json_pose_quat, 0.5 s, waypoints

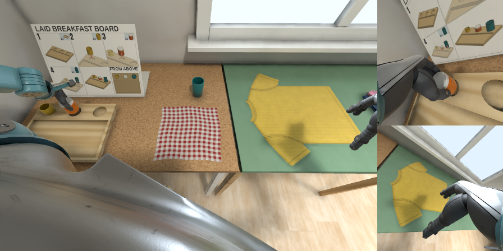R 502 -239 241, 0 0 -100, 100 0 0, 96, tips 15 -12 123, 21 106 124, 4 106 125. L 259 675 75, 0 0 -100, -36 -93 0, 40, tips 15 -19 124, 21 -74 125, 4 -73 125. Base. Head 28 57. Camera 122 33 571, 48 25 -84, 47 -88 0
{"right": {"position": [0.502, -0.239, 0.241], "rotation": [0.000, 0.707, 0.707, 0.000], "gripper": 0.096, "thumb": [0.015, -0.012, 0.123], "index": [0.021, 0.106, 0.124], "middle": [0.004, 0.106, 0.125]}, "left": {"position": [0.259, 0.675, 0.075], "rotation": [0.000, 0.983, -0.183, -0.001], "gripper": 0.040, "thumb": [0.015, -0.019, 0.124], "index": [0.021, -0.074, 0.125], "middle": [0.004, -0.073, 0.125]}, "base": [0.000, 0.000, 0.000], "head": [0.488, 1.002]}

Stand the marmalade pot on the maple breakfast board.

{"right": {"position": [0.501, -0.239, 0.242], "rotation": [0.001, 0.707, 0.707, -0.001]}, "left": {"position": [0.257, 0.674, 0.059], "rotation": [-0.006, 0.983, -0.183, 0.014], "gripper": 0.025, "thumb": [0.017, -0.042, 0.118], "index": [0.020, -0.059, 0.122], "middle": [0.004, -0.067, 0.123]}, "base": [0.000, 0.001, 0.000], "head": [0.481, 1.002]}
